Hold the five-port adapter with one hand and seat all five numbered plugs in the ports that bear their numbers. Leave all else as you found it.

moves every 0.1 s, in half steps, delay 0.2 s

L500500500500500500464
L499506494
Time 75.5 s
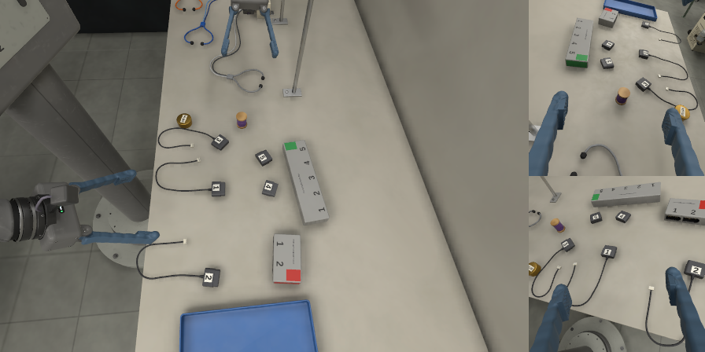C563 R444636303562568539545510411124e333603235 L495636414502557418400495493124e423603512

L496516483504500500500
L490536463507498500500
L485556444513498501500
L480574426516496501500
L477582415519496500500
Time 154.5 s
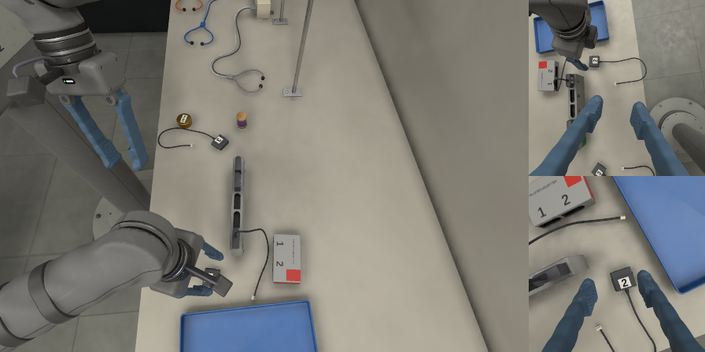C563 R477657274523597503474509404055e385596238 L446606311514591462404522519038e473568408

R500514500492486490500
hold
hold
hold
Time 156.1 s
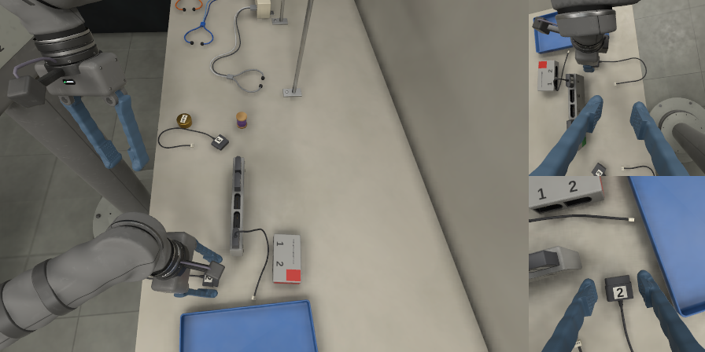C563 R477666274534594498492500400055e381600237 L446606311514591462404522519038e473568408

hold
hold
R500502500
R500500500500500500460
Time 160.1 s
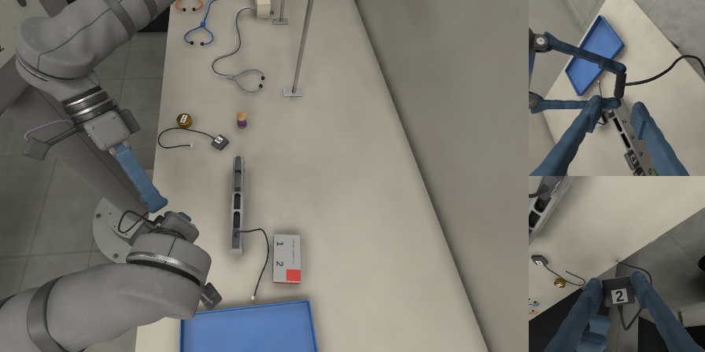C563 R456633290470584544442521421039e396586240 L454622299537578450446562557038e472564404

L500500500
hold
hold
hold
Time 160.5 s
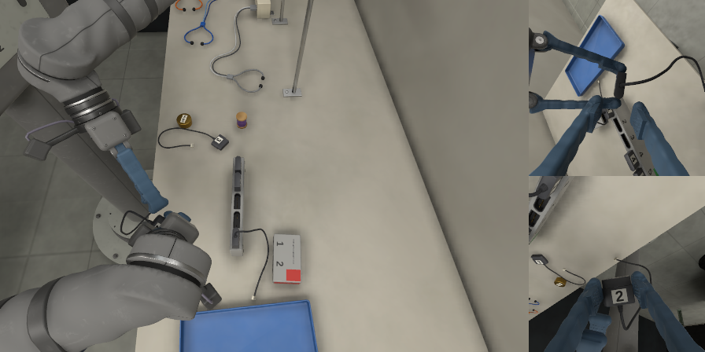C563 R456633290470584545442521421039e396586240 L454622299537578450446562557038e472564405

hold
hold
hold
hold
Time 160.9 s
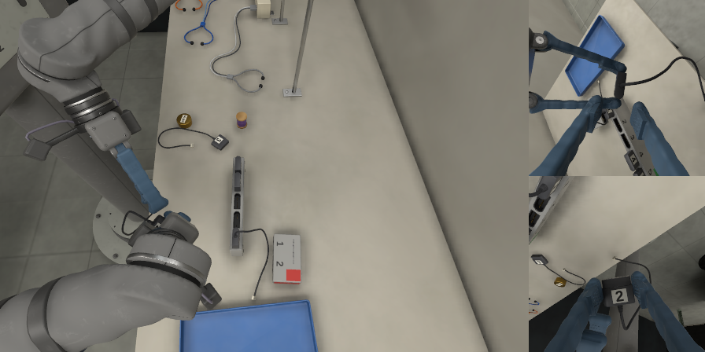C563 R456633290470584545442521421039e396586240 L454622299537578450446562557038e472564405

hold
L495504490
L489510477
L483520463498498499500e483498459
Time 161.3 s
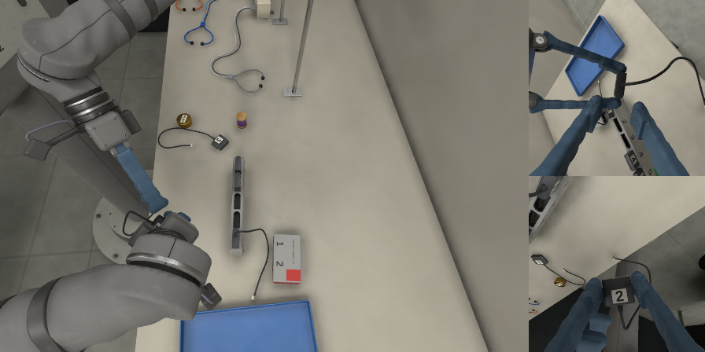C563 R456633290470584545442521421039e396586240 L454622299537578450446562557038e472564405

L482526456e478490451
L494530461
L508532472
L517530484
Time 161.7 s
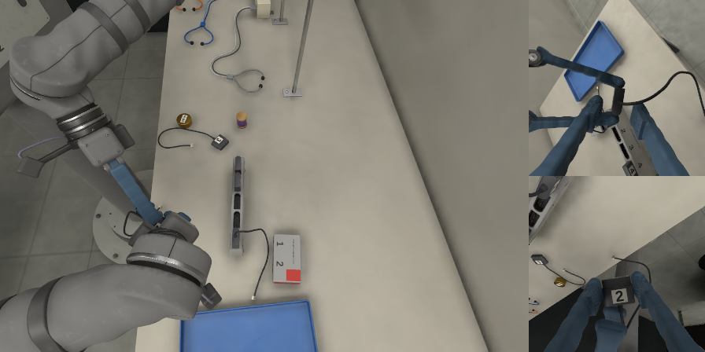C563 R456633290470584545442521421039e396586240 L452626293538578450446562556038e469564399

L518524490
hold
hold
hold
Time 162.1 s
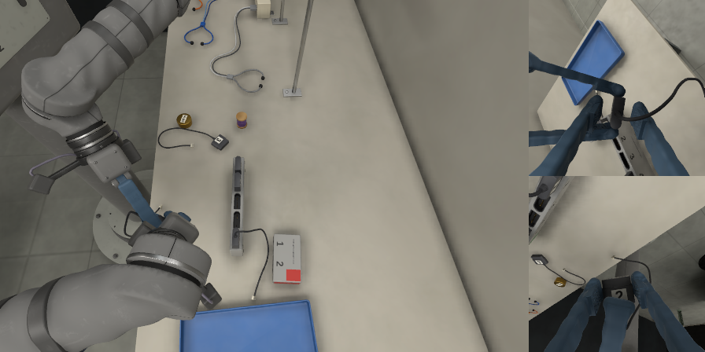C563 R456633290470584545442521421039e396586240 L454630290538578450445563556038e468566396

L500500500500500500462
hold
hold
hold
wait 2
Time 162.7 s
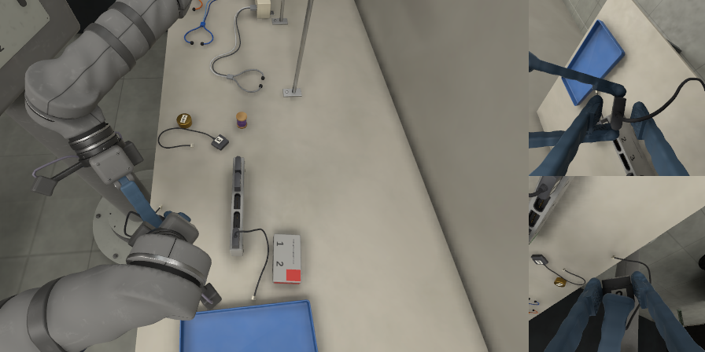C563 R456633290470584545442521421039e396586240 L454631290538578449445563556036e468567396

hold
hold
hold
hold
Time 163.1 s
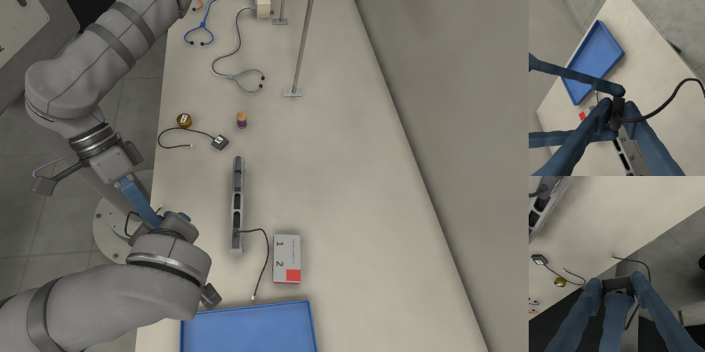C563 R456633290470584545442521421039e396586240 L454631290537578450445562556013e468567396

R499502502500500500515
hold
hold
hold
R501496498
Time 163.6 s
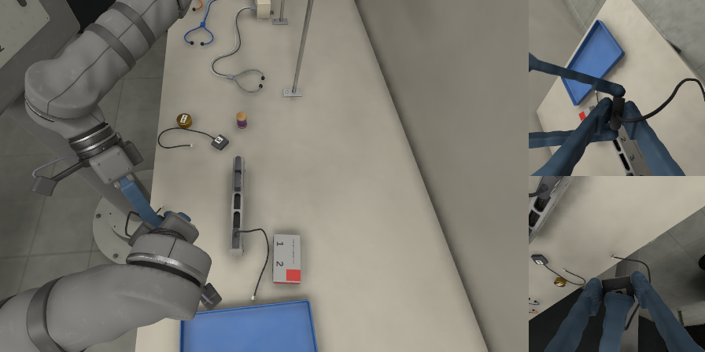C563 R456633290470584545442521421044e396586240 L454631290538578449445563556013e468567396

R504486493
R511472486500502500500
R521456473501504503500 L502500501
R531448465501506503500 L505500503501498503500
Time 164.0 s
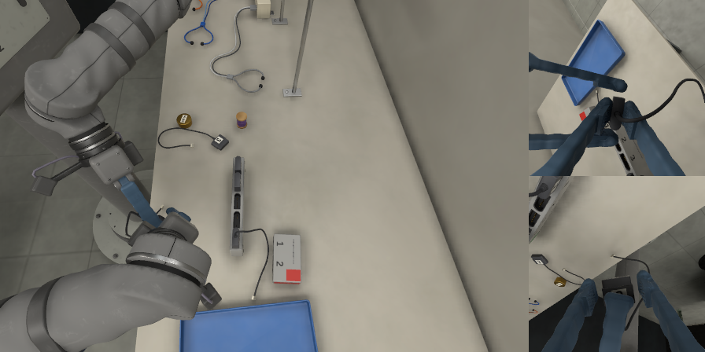C563 R456632290470584545442521421054e396586240 L454631290538578449445563556013e468567396

R539464463501514506500 L515500507500492507500
R543490468502522508500 L527502510501486514500
R549522474504532512500 L540502515500478523500
R552544480506538513500 L551502517500472531500
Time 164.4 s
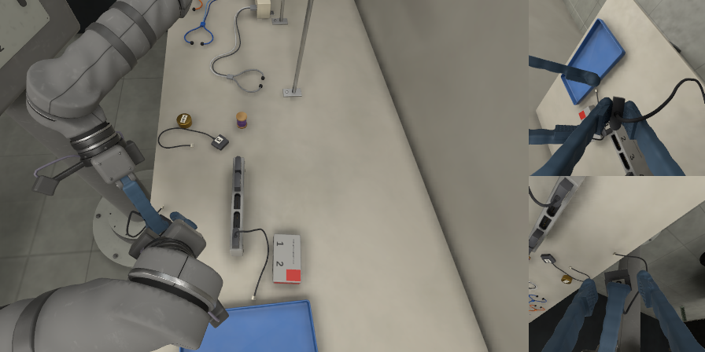C563 R461625285470584546439520424054e399580241 L455631290537578450444562555013e469567397

R554556481508540514500 L556504520501468536500
R553560483508542514500 L559502522501468536500
R553560483506542513500 L559502522501468536500
R553560483506542513500 L559502522500466535500
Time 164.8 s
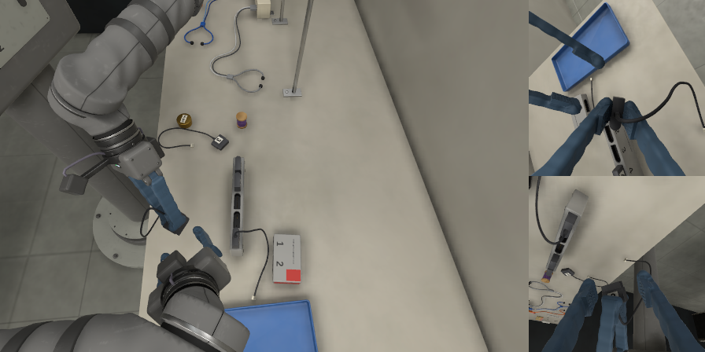C563 R470630281474579555423517439054e403584244 L463631293531584456427551545013e471570401

R553562483505542515500 L557502521500466535500
R554562484505542515500 L559502522501466536500
R551560494505542515500 L559502522501468536500
R546558502506542513500 L557502521502468534500
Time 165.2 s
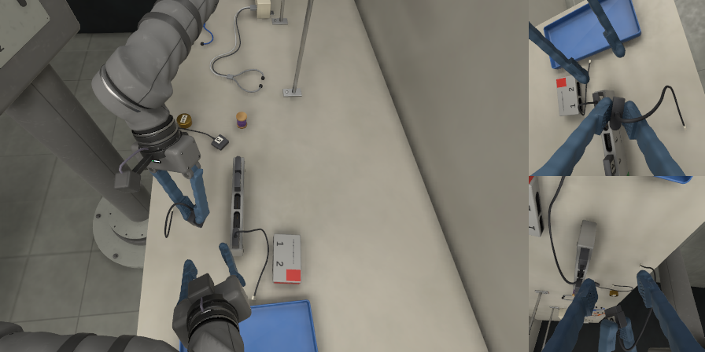C563 R478639278481575563410513457054e408590249 L472631297522589460412536531013e472574405

R539556517506540513500 L556506520501468533500
R530548528504538512500 L551514520500470531500
R522538530504530509500e484548507 L542534516500476526500
R512526522501520506500 L530556512501482517500
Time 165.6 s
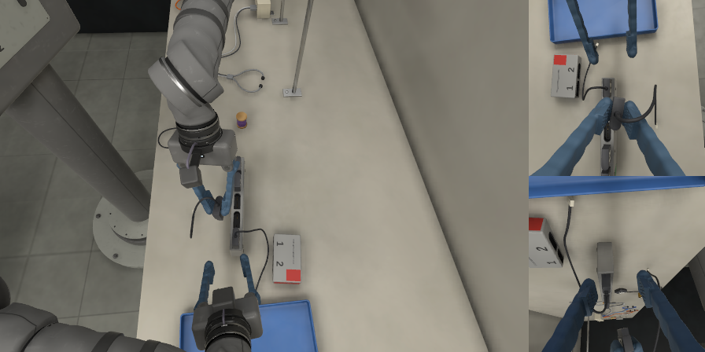C563 R487651277492571570401504484054e412596255 L483632301508593465401513511013e473576407

R507514511 L516574505501490510500
R503504507502504501500 L508578502
L502564501
L500546500
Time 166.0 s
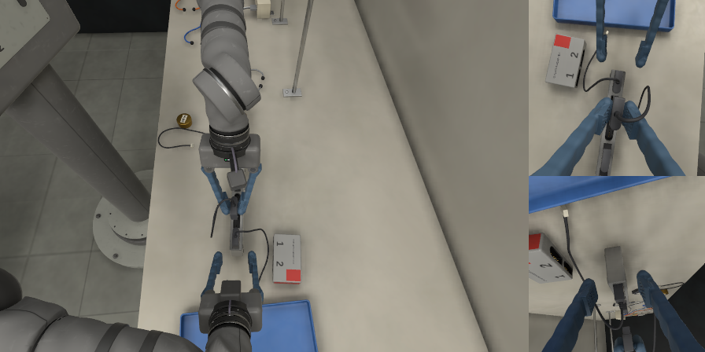C563 R490656282498570572400500498054e410602256 L489640303500594466400500499013e472582407

L500524500
hold
hold
hold
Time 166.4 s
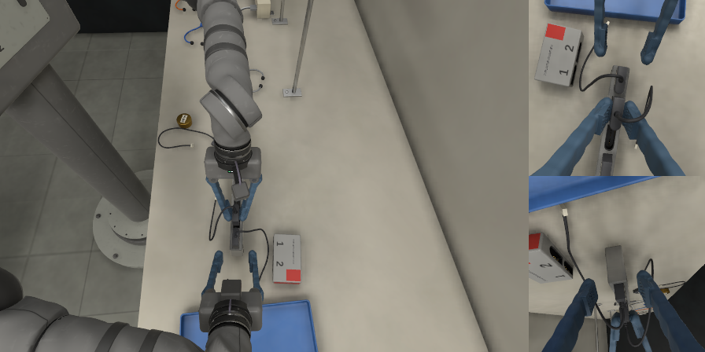C563 R490656282499569572400499499054e410602256 L489649303500594466400499499013e471587407

hold
R499512509 L500502500
R499522521 L500506500
R500536535 L500512500
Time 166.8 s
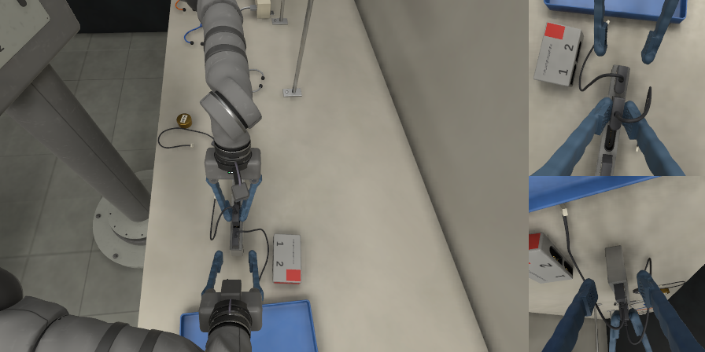C563 R490656282499569572400500499054e410602256 L489649303500594466400500499013e471587407

R500542542 L502514501
R500540542 L502512501
R500532535 L501510503
R501518522 L499506502
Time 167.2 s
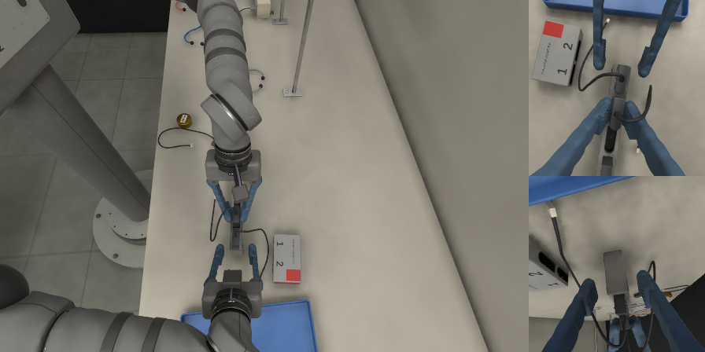C563 R490662288498569572400499498054e410606257 L489651303500594466400500499013e471588407

hold
hold
R500500500500502500460
R500500500500502500460
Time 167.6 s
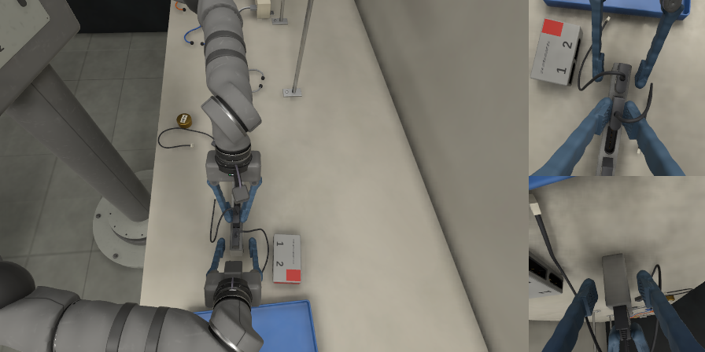C563 R490665291499569572400500498054e409609259 L489652303500594466400500499013e471589407

R498500499500500500460
R498500499500500500460
R500500500500500500470
hold
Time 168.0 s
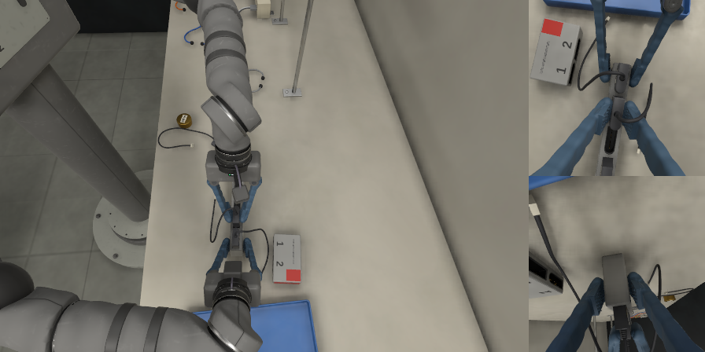C563 R490665291499569572400500499029e409609258 L489652303500594466400500499013e471589407

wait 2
L500502500
L500502500501498498500
L500506500
L498508499
L498514499
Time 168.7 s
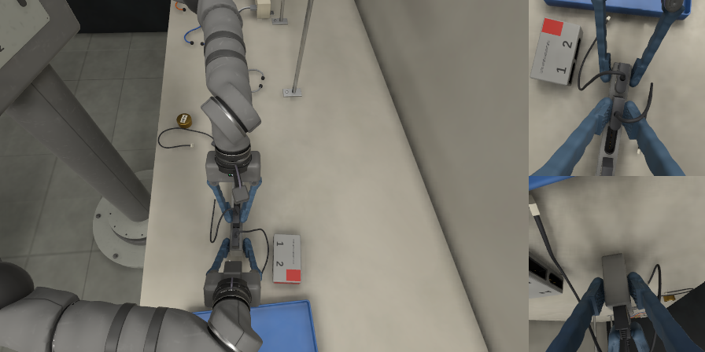C563 R490665291499569572400500499029e409609258 L489653303501594466400500498013e471589407

L499518497
L501524498
L499528497
R500500500 L499528497e493524496
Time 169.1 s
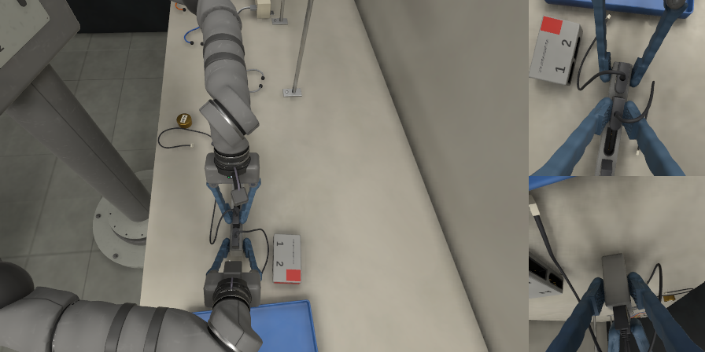C563 R490665291499569572400500499029e409609258 L489654303501594466400500498013e471589407

hold
L501514498
L500508500
L500504500
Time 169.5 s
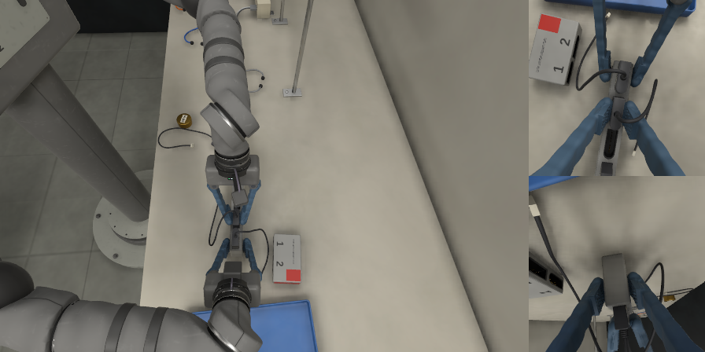C563 R490665291499569572400500499029e409609258 L489656303501594466400500498013e470591407

L500500500
L500498500
R500500500
hold
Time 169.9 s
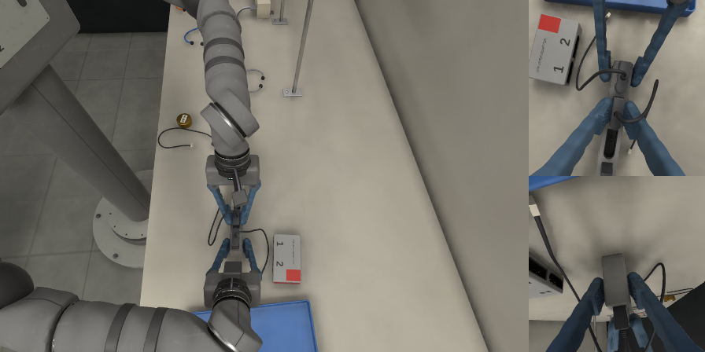C563 R490665291499569572400500499029e409609258 L489656303501594466400500498013e470592407

hold
hold
hold
hold
L500496500
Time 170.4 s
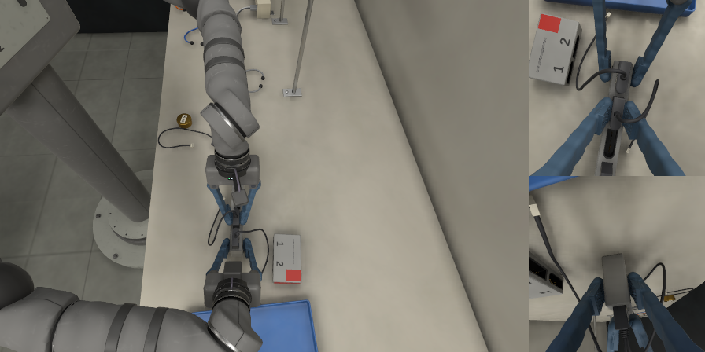C563 R490665291499569572400500499029e409609258 L489656303501594466400500498013e470592407

hold
hold
L500498500500500500517
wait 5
L501496506
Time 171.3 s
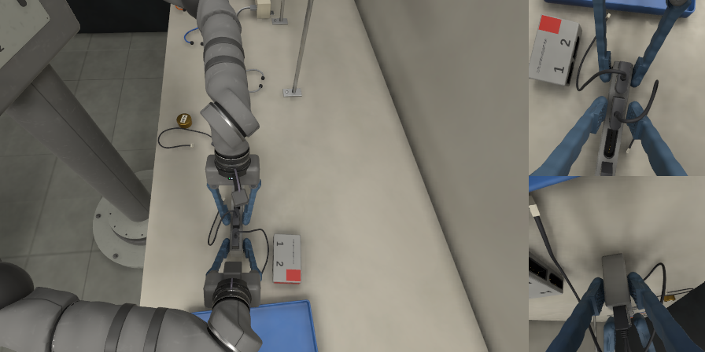C563 R490665291499569572400500499029e409609258 L489655303501594466400500498026e470591407

L501486514
R500500500498500499523 L499468528
L498446541
L503426549499498502508
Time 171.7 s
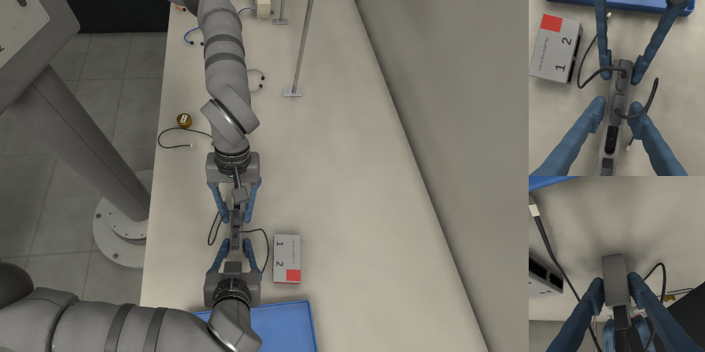C563 R490665291499569572400500499029e409609258 L489654305501594466400500498030e471591408

L512412550500494504500
L529404544500488507500
L550400533500478512500
R500496496 L570400527498470518500
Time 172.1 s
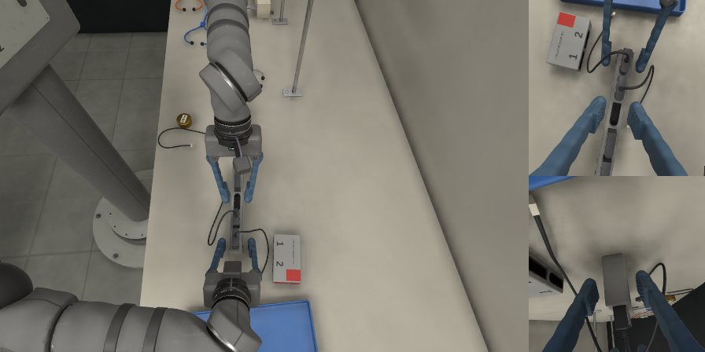C563 R490665291499570572400500499052e408609258 L490641313501594465400500495030e474585416

R501488487 L583400521497464520500
R500470469 L589398520496462521500
R500450451 L592398519496460521500
R492436441498498499503 L592400519496460521500
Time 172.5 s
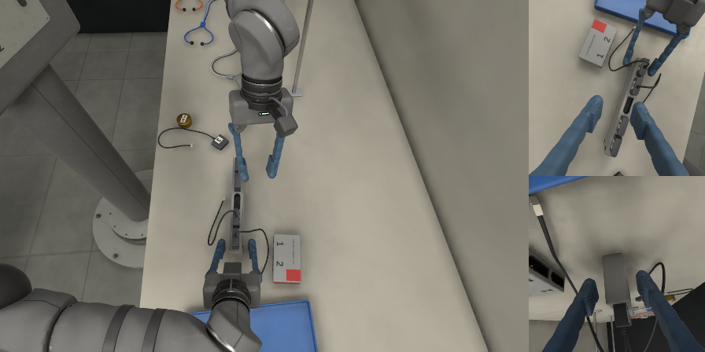C563 R490664290500570572400500499052e408609258 L502624317498593464403490478038e476575419

R477430446495494497503 L587404519497460520500
R453428466487488494503 L573418515498466515500
R424430493479480489503 L556438511498474511500
R404436518471476487500 L537462509499484506500
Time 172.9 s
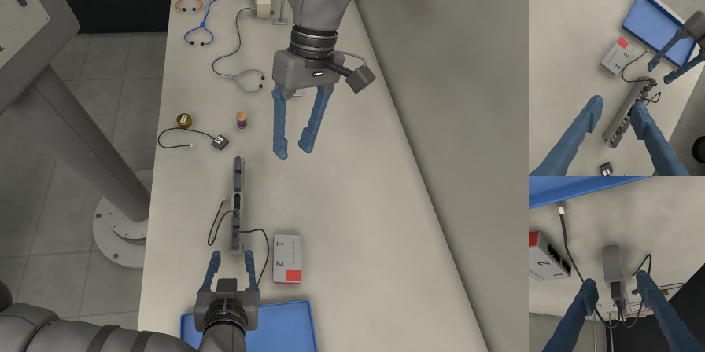C563 R487653281499571570400501498053e407603254 L518607321495592461413477456038e475565414

R397444538467472485500e413486444 L520480503
R413460557466470483500
R442484579467470485500
R472508603467470485500
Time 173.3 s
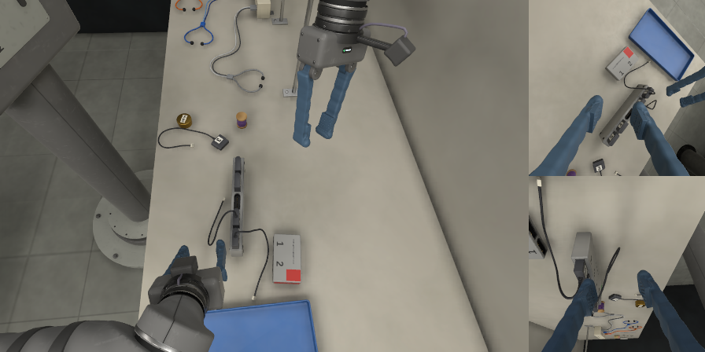C563 R472643284497583556402508483055e393599242 L524600322495592460418473449038e472559408

R495526619467470485500
R508534627466470483500
R514538631467470482500
R515538632467470482500
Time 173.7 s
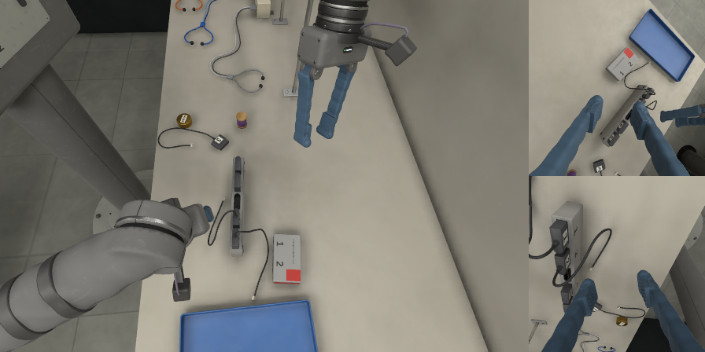C563 R467644301497593537408512464055e393599242 L524600322495592460418473449038e472558408

R518538631467472482500
R518538631467472482500
R517538633467472482500
R515538632467470482500e602466605
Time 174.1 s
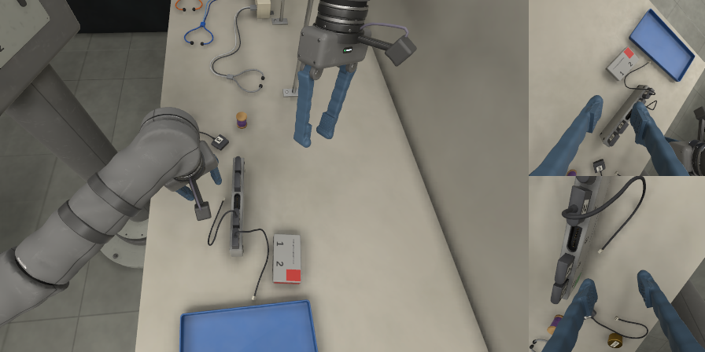C563 R470651324502598517417512446055e408600253 L524600322495592460418473449038e472558408

R515538632467470482500e605440616
R516536627467472482500e602422628
R516534623467472482500e592426641
R515530605472476485500e570436635
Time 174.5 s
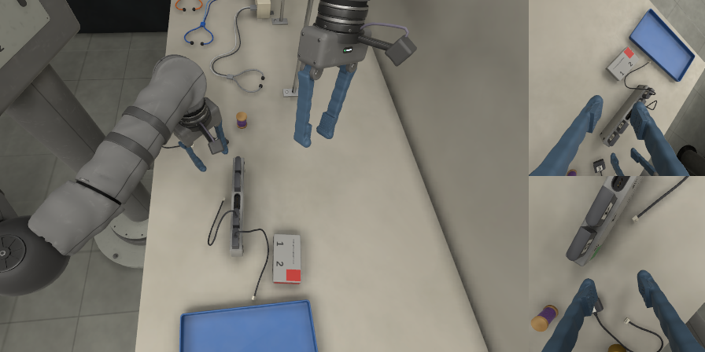C563 R473658347511599498429507430055e426596271 L524600322495592460418473449038e472558408

R512522580480482487500e546454608
R506514551488490493500 L500500500
R503506525495494497500
hold
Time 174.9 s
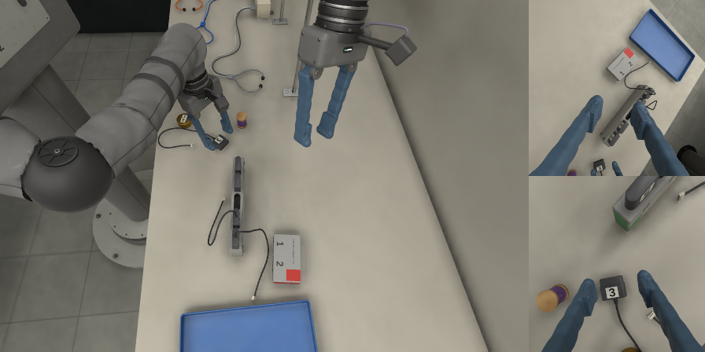C563 R475662364521596484439500421055e439584294 L524600322495592460418473449038e472558408

hold
hold
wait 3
L500502500
hold
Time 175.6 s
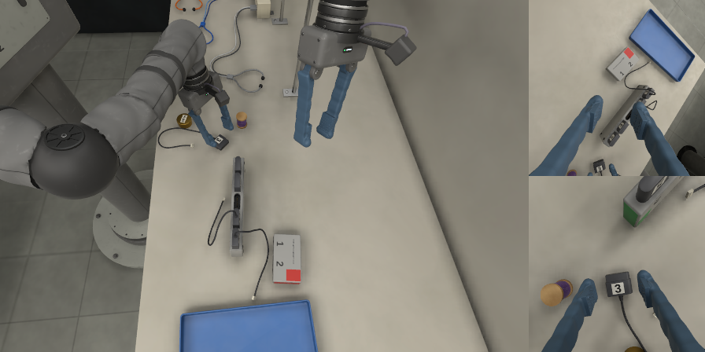C563 R476663366522596483440500420055e440583298 L524600322495592460418473449038e472558408

hold
hold
R500512500
R500526500
R498540499e499514506
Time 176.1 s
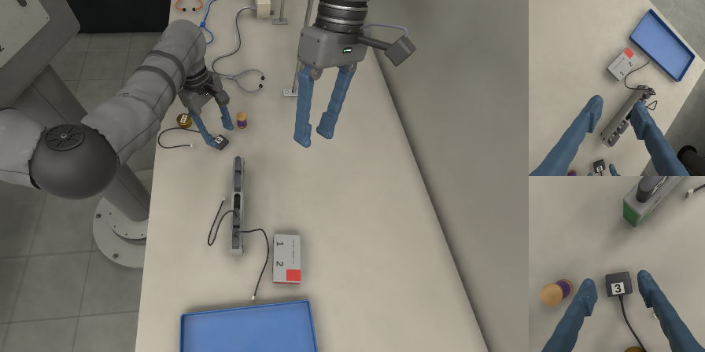C563 R476663366522596483440500420055e440583298 L524601322495592460418473449038e472559408

R498546499e501508510
R500540500e502506508
R502530501
R500518500
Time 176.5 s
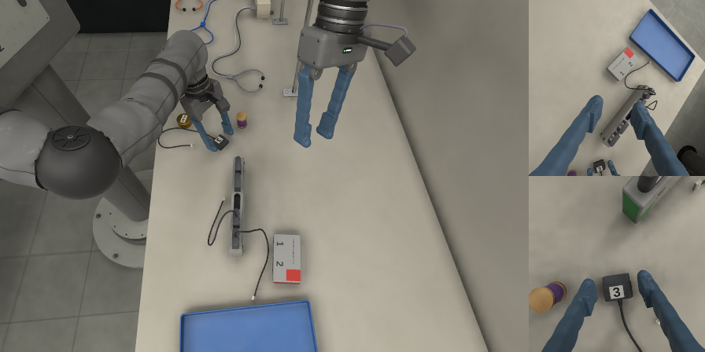C563 R475670366522596483440499420055e440585299 L524601322495592460418473449038e472559408

hold
hold
R501500498501500498460
R500500500500500500460
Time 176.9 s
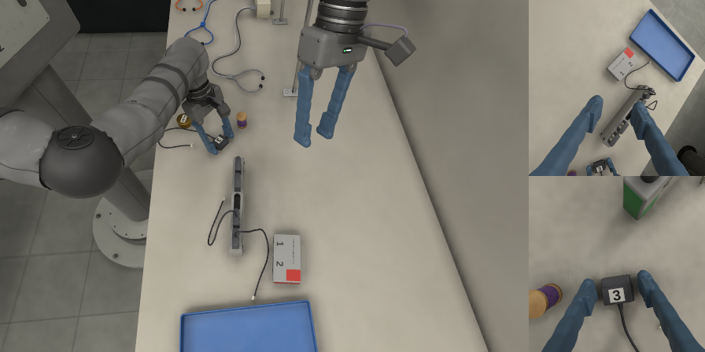C563 R475673366522596483440500420055e440586300 L524601322495592460418473449038e472559408

R500500500500500500460
hold
R500500500500500500460
R500500500500500500490
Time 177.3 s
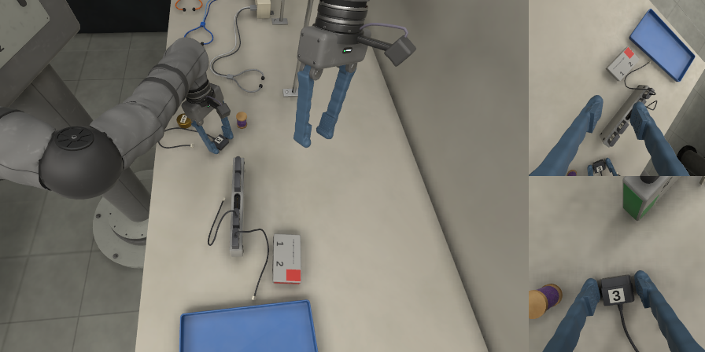C563 R475673366522596483440500420040e440586299 L524601322495592460418473449038e472559408

R500500500500500500490
R500500500500500500490
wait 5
R500486500
R500470500 L499498502500498500500
R501444498 L499496506
R501424498500502500500 L496492510501498503500
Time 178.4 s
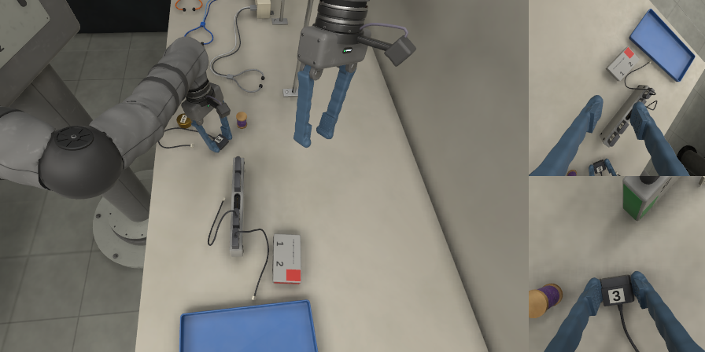C563 R475672366522596483440500420039e440586299 L524601322495592460418473449038e472559408

R507420493507508500500 L495492511
R513426487512514500500 L495490511499498502500
R522444476521524501500 L495490511
R527458472527530502500 L495490511500498500500
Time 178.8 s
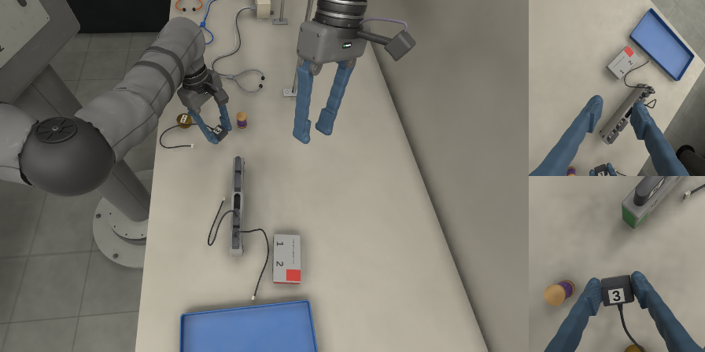C563 R476659365522596485439502421039e441579297 L523599323495592460419473448038e473558410

R530470467529534502500 L494492510501498503500
R532472463532534501500 L495492511
R534472464533534499500 L494492513
R532472463533536499500 L494490513500498500500
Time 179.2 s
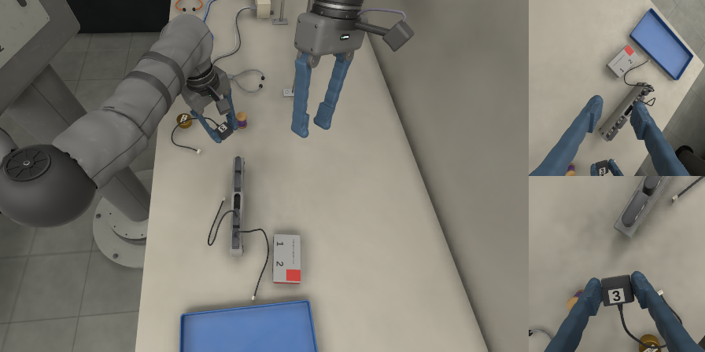C563 R481652360520598496426512434039e438579287 L523598325495592460420472447038e474558413

R534472464532536498500 L493490512500498500500
R534472464531536500500 L494490513499498502500
R534472464532536501500 L495492511501498503500
R534472464532536501500 L495492511501498503500
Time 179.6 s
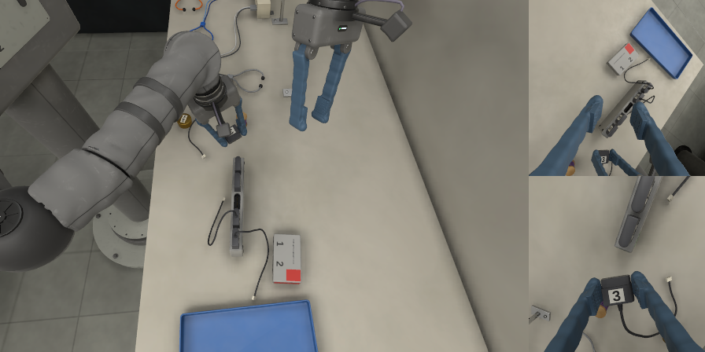C563 R486647354521597511414523455039e432584276 L522596327495591460421472446038e474558416

R532472463532536501500 L495490511
R534472464532534498500 L494490513499498502500
R534472464533534499500 L495490511
R534472464533536499500 L495492511499498502500
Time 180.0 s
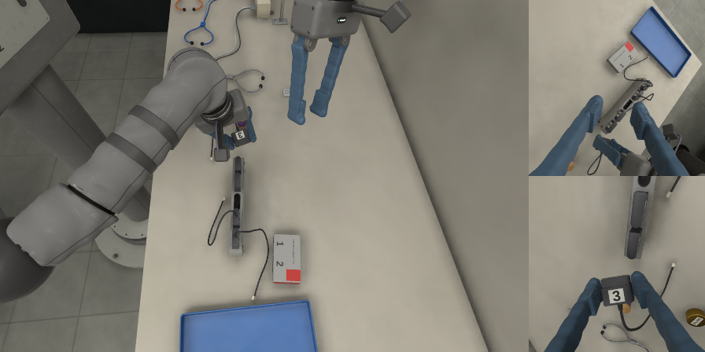C563 R492642348524594525406529480039e426589268 L521595329494591460422471445038e475557419

R535470463532536501500 L495492511
R535470463532536501500 L494490513502498501500e502504513
R535470463531536500500 L494490513502498501500
R534470464533536499500 L494492510501498503500
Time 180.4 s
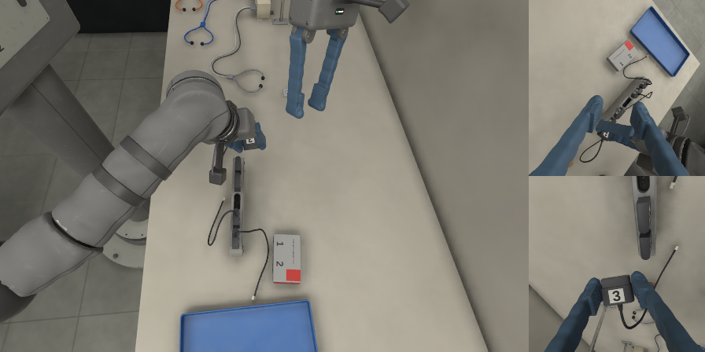C563 R498637342530588537405530505039e419595262 L520593331494591459422470444038e475557422

R535470463532536498500 L495492511499498502500
R535472463533536499500 L495490511499498502500
R535472463532536501500 L495490511
R535470463532536501500 L495492511500498500500
